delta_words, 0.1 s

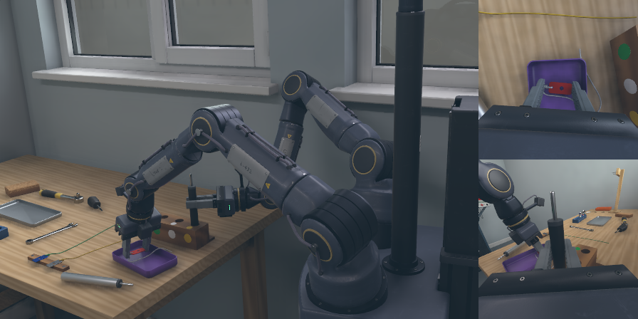R -167 575 1479, -100 0 -4, -4 0 100, 21. L -316 672 1401, -22 93 29, 80 0 60, 47. Camera 699, -2 30 96, 100 6 0

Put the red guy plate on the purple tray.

R right 0 tipaway 0 close 11 L left 3 down 5 away 2 tipaway 0 close 10
